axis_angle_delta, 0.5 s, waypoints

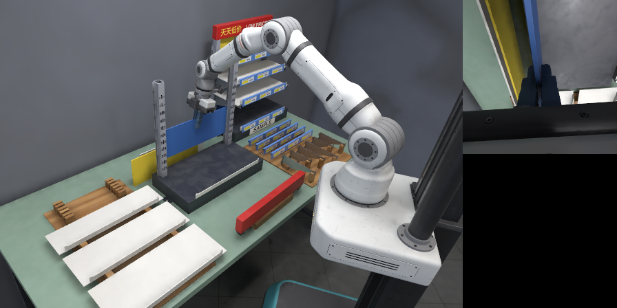R 663 -286 210, 10 18 -98, -88 47 0, 4. Base. Camera 247 886 937, 18 -80 -57, -96 -27 8

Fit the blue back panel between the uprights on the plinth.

position: 0.0 0.0 -6.3; rotation: -0.45 -0.48 -0.76 0.3; gripper: 0.0
base: 0.0 0.0 0.0
